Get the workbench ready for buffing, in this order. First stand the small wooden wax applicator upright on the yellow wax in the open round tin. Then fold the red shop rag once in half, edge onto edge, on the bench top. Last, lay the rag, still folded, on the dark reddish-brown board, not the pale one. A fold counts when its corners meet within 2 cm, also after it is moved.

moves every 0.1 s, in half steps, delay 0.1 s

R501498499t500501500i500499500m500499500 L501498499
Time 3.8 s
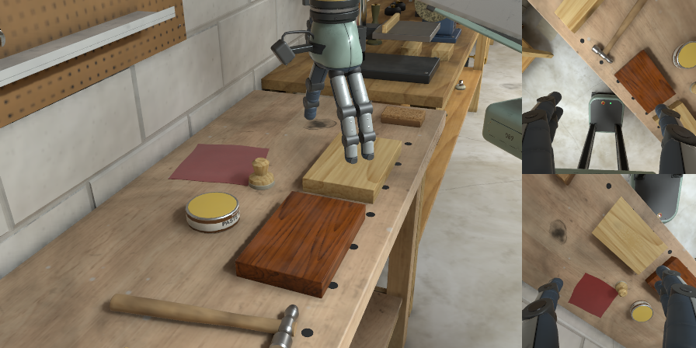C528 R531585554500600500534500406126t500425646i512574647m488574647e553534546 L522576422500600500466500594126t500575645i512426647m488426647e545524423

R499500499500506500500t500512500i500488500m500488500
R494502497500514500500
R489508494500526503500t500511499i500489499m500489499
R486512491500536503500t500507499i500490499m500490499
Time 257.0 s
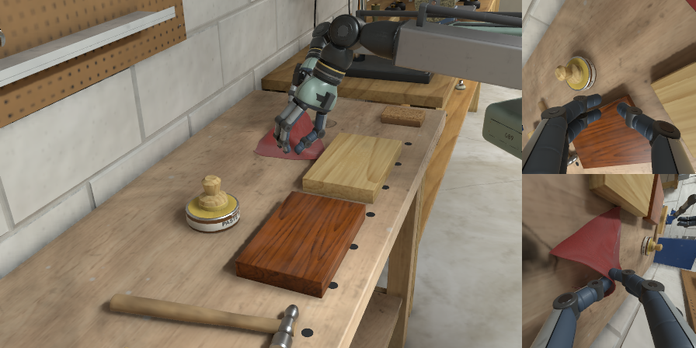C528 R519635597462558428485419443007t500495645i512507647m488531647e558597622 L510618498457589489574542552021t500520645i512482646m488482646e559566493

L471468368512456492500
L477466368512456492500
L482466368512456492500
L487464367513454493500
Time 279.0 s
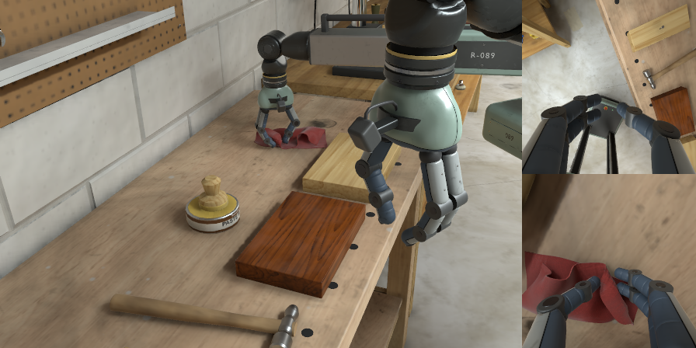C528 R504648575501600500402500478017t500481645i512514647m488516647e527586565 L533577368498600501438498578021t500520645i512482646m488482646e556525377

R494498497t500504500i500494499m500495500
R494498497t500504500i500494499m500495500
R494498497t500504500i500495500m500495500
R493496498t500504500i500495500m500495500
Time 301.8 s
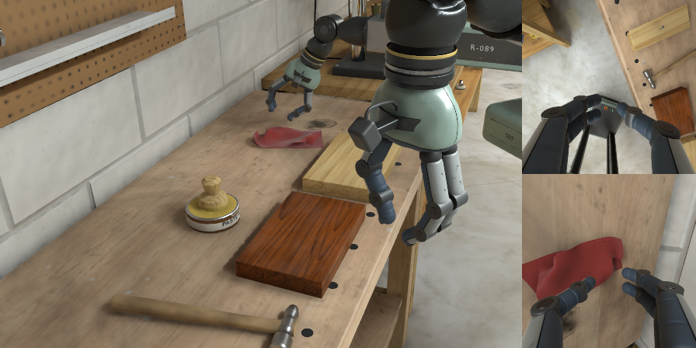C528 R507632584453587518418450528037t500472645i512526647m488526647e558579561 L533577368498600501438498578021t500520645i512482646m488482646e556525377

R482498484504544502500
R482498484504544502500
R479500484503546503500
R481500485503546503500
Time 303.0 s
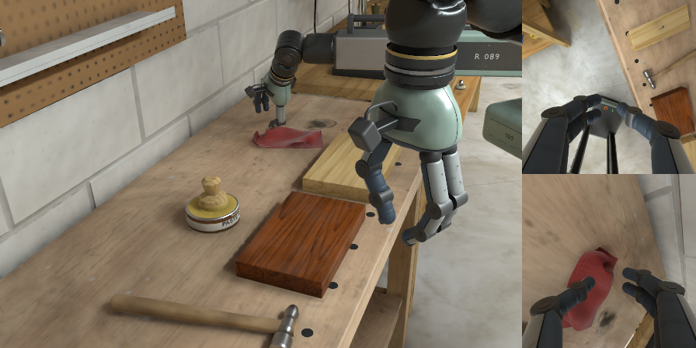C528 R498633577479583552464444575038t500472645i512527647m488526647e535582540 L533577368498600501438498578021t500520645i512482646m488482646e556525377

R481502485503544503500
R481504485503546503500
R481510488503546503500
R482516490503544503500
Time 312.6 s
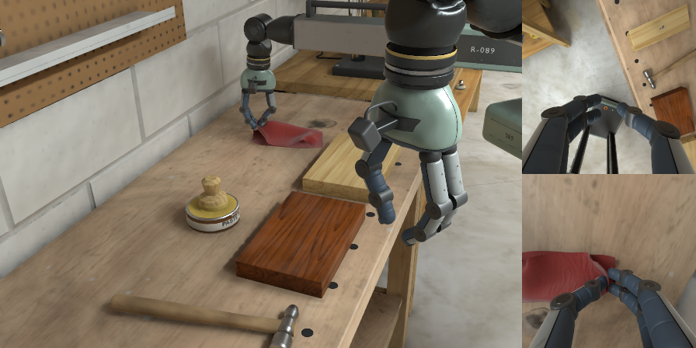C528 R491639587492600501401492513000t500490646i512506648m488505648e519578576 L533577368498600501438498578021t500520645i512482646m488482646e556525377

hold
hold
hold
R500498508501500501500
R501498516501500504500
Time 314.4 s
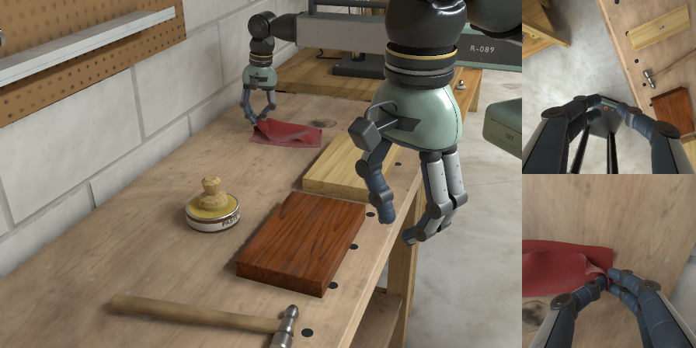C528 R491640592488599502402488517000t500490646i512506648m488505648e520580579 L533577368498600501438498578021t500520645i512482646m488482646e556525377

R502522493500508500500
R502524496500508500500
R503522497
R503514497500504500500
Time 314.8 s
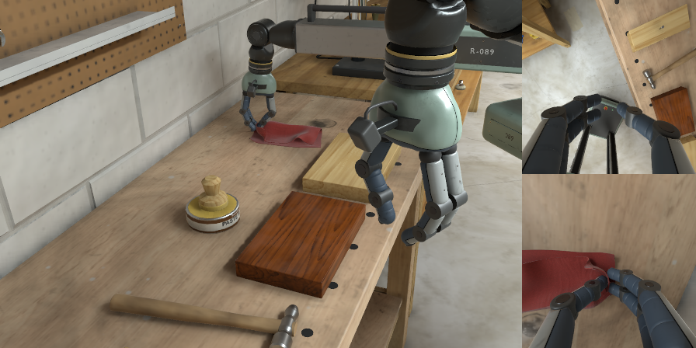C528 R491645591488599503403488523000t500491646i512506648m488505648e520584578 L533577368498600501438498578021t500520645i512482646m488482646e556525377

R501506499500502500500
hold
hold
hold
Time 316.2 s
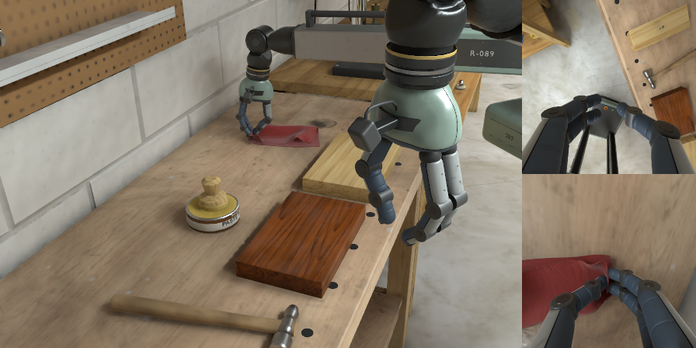C528 R488647590485599503404485524000t500491646i512506648m488505648e519585577 L533577368498600501438498578021t500520645i512482646m488482646e556525377

R493498501501500501500t500494498i500508498m500509499
R489498500501500504500t500485499i500517499m500518499
R486496500503500509500t500484500i500518500m500519500
R484494501504500510500i500514500m500514500
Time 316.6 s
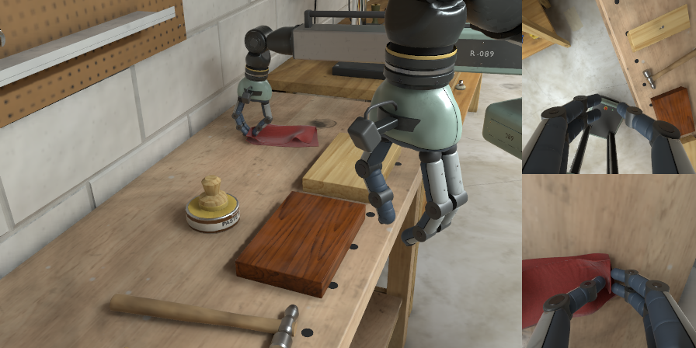C528 R486647590483598504404483524021t500480645i512518647m488518647e519586576 L533577368498600501438498578021t500520645i512482646m488482646e556525377

R483494502504500510500t500495500i500506500m500506500
R480492502503500511500
R480490502503500511500
R482488501503500511500
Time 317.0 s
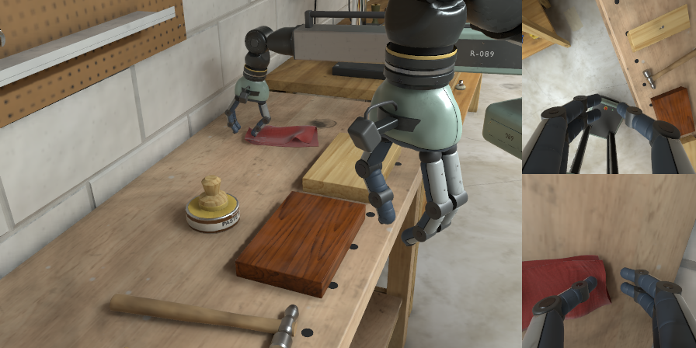C528 R482646590477597506406476523032t500475645i512524647m488524647e519586576 L533577368498600501438498578021t500520645i512482646m488482646e556525377

R487480501503500511500
R492474500503500511500
R497476500
hold
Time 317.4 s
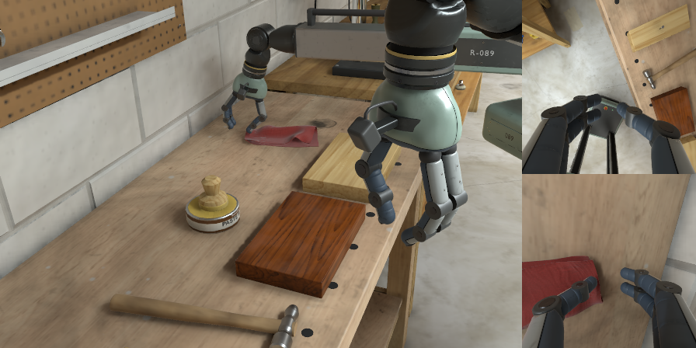C528 R480643591471595507407470523032t500475645i512524647m488524647e521584575 L533577368498600501438498578021t500520645i512482646m488482646e556525377

hold
hold
R507482499501498504500
R517464500501496507500
R534450501503492511500
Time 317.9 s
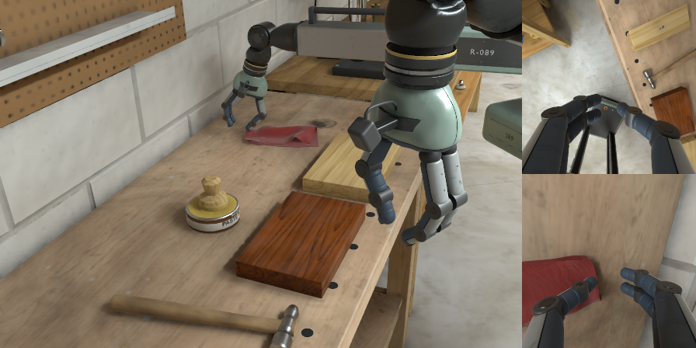C528 R481641591469595507408469522032t500475645i512524647m488524647e523582575 L533577368498600501438498578021t500520645i512482646m488482646e556525377

R552450503503492511500
R575460503503490511500
R590470502503490511500
R602476503503490511500
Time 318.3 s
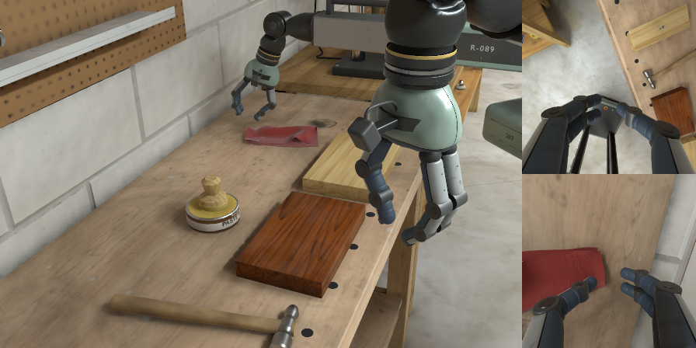C528 R490633591463593507409462517032t500475645i512524647m488524647e538577575 L533577368498600501438498578021t500520645i512482646m488482646e556525377

R602480503503490511500
R588482502501492510500
R565486502501494507500
R537492501
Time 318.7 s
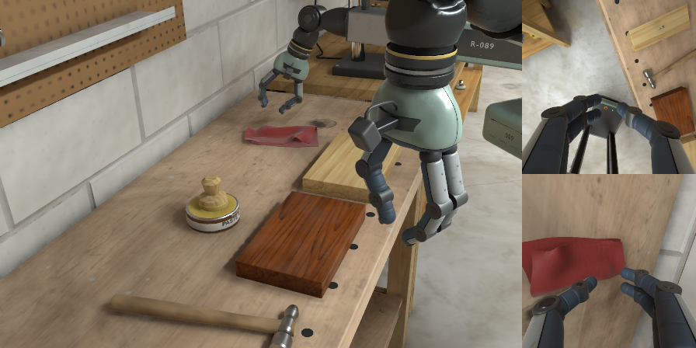C528 R506630592456590506411456512032t500475645i512524647m488524647e556576574 L534577368498600501438498578021t500520645i512482646m488482646e556525377

R517496500
hold
hold
hold
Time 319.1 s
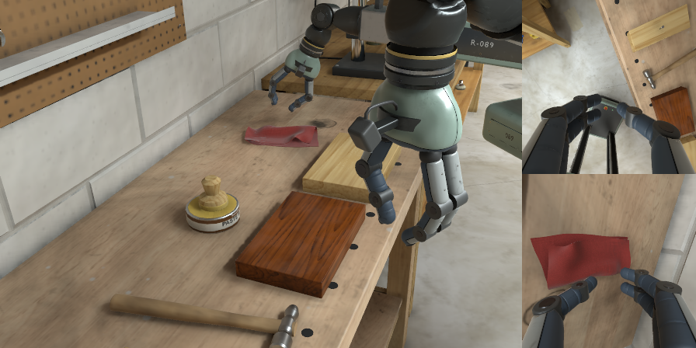C528 R510629592455589506411455511032t500475645i512524647m488524647e558576574 L533577368498600501438498578021t500520645i512482646m488482646e556525377

R520504498500500503500t500494500i500506500m500506500
R543514495500500506500
R570524492501500510500
R584532489501500513500
R584536489501502513500
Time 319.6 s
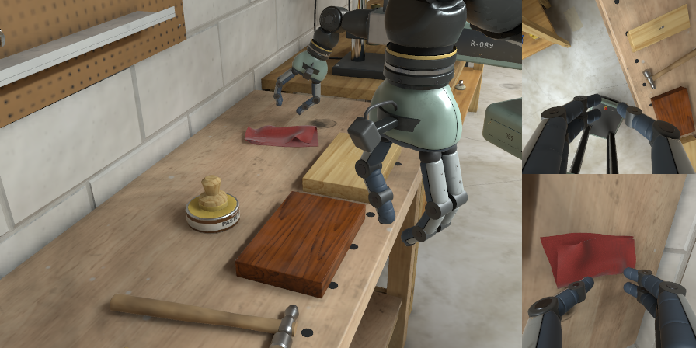C528 R517632591452587506413451511043t500469645i512529647m488529647e570580572 L533577368498600501438498578021t500520645i512482646m488482646e556525377

R572538492501502510500
R545540496501502507500
R523542498
R503540500
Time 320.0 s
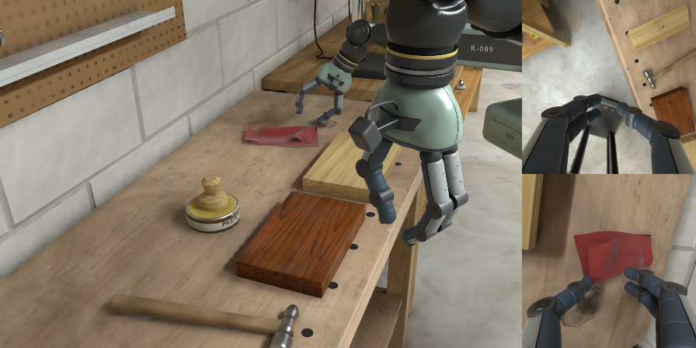C528 R528639590446584507417446511044t500469645i512530647m488530647e581587570 L534577368498600501438498578021t500520645i512482646m488482646e556525377

R494534500
R484520501
R480508499
R476500501
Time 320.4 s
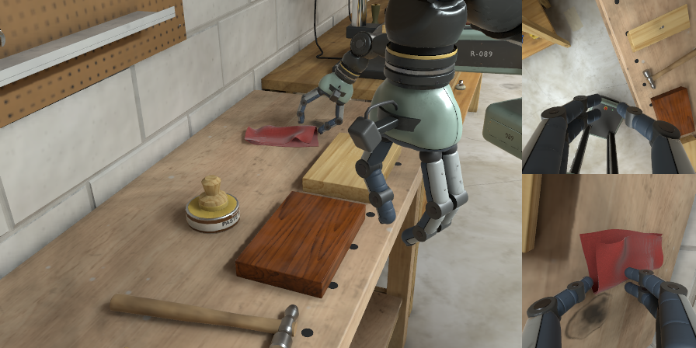C528 R527645590446584507417446511044t500469645i512530647m488530647e579591570 L534577368498600501438498578021t500520645i512482646m488482646e556525377

R476498501
R477498502
R479498501
hold
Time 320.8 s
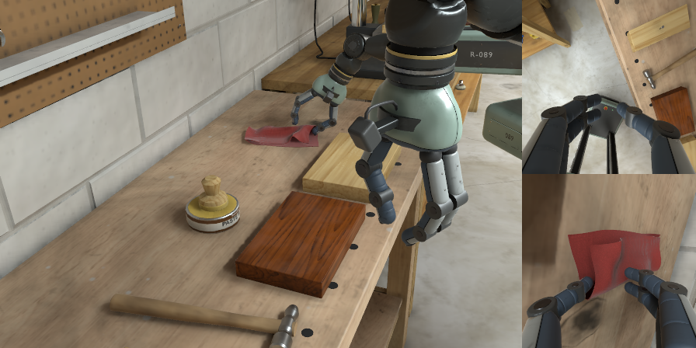C528 R523645591446584507417446511044t500469645i512530647m488530647e575591571 L534577368498600501438498578021t500520645i512482646m488482646e556525377

hold
hold
R500496500
hold
hold
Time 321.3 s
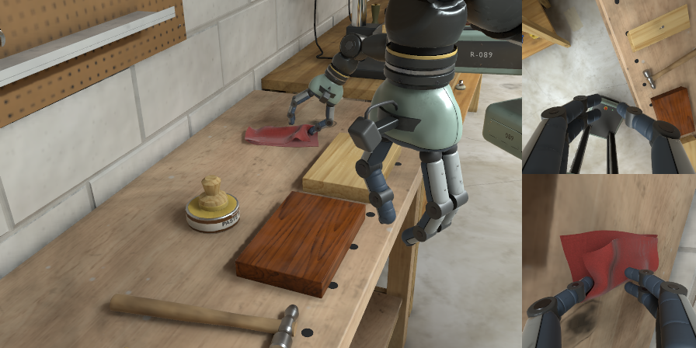C528 R522645591446584507417446511044t500469645i512530647m488530647e574591571 L534577368498600501438498578021t500520645i512482646m488482646e556525377

hold
R510498496
R520498495
R528496492
R527492491
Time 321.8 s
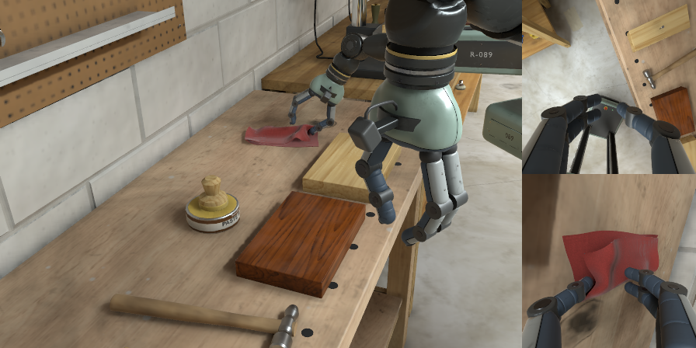C528 R524645590446584507417446511044t500469645i512530647m488530647e577590570 L533577368498600501438498578021t500520645i512482646m488482646e556525377

R517476489
R505460487
R484458480
R464468471
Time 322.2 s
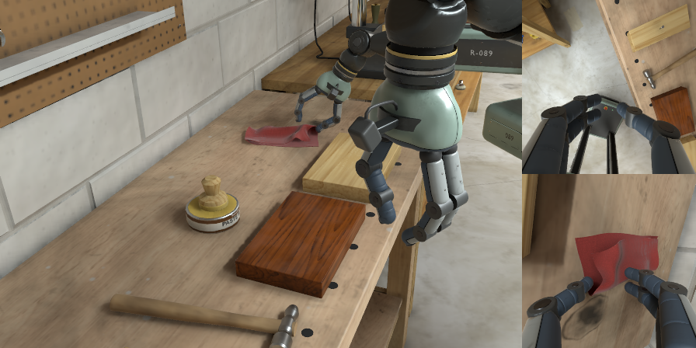C528 R526641588446584507417446511044t500469645i512530647m488530647e578586568 L534577368498600501438498578021t500520645i512482646m488482646e556525377

R453482468
R453490470
R468496481
hold
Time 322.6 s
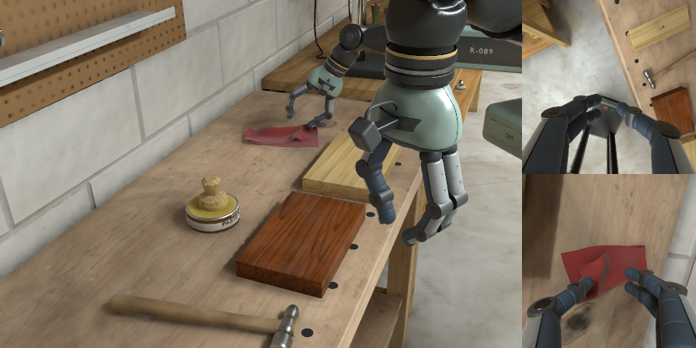C528 R519637583447584507417446511044t500469645i512530647m488530647e572585565 L533577368498600501438498578021t500520645i512482646m488482646e556525377

hold
hold
R500512500
R500524500
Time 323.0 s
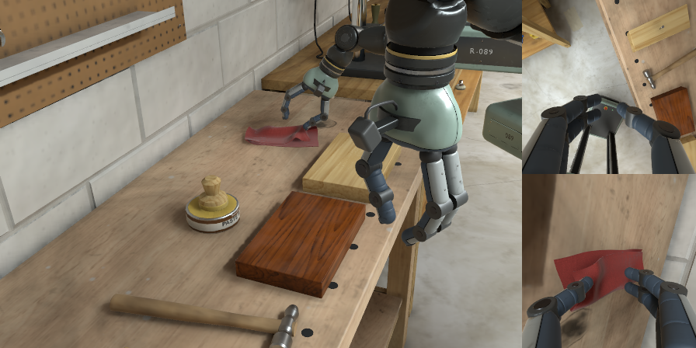C528 R518638583446584507417446511044t500469645i512530647m488530647e571585564 L534577368498600501438498578021t500520645i512482646m488482646e556525377

R501532501
R503530500
R503524497
R504516493
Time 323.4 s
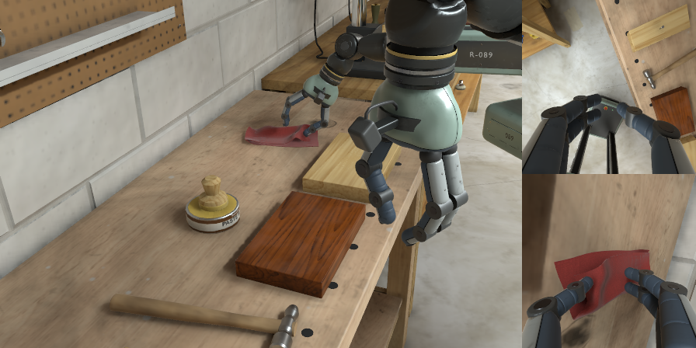C528 R518643583446584507417446511044t500469645i512530647m488530647e572589565 L534577368498600501438498578021t500520645i512482646m488482646e556525377

R507508487
R510502485
R512498483
R512498483
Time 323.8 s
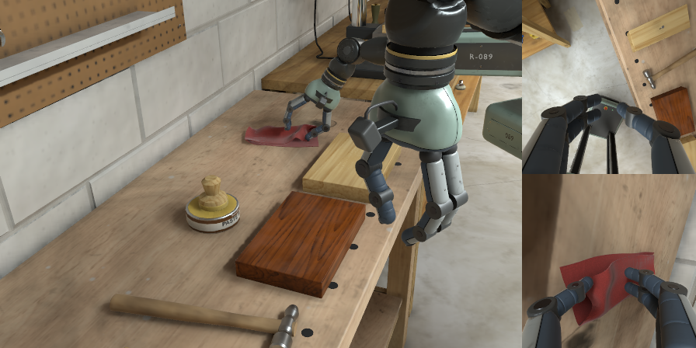C528 R519645581446584507417446511044t500469645i512530647m488530647e573590563 L534577368498600501438498578021t500520645i512482646m488482646e556525377

R509498486
hold
hold
R500498500
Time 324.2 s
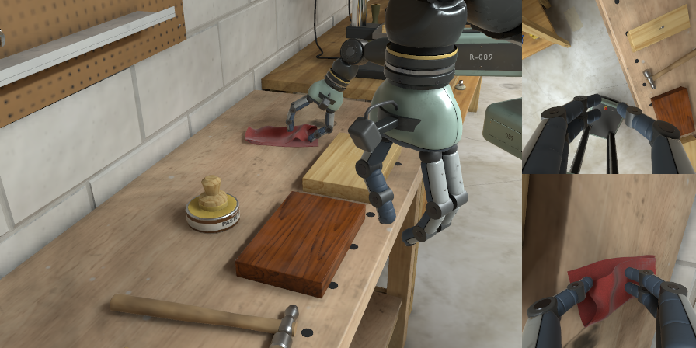C528 R520645579446584507417446511044t500469645i512530647m488530647e574590561 L534577368498600501438498578021t500520645i512482646m488482646e556525377

hold
R500496500
R499480501
R493464504
R473462512
R453472520
